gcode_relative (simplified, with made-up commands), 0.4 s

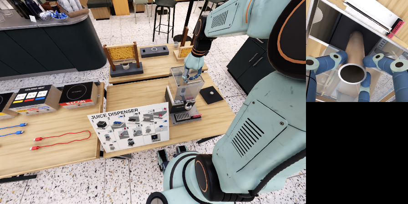R 419 -80 305, 1 0 -100, -100 0 -1, 33, tips 0 -26 146, 13 12 142, -14 27 144. Base. Camera 40 197 739, 50 -10 -86, -19 -98 0

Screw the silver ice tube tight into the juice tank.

G91 G1 X0.0 Y0.0 Z0.0 A0.0 B0.0 C0.0 S63.2
M100 (thumb) 0.0 -13.0 0.2
M100 (index) 22.4 9.1 3.5
M100 (middle) -17.6 -1.4 2.2
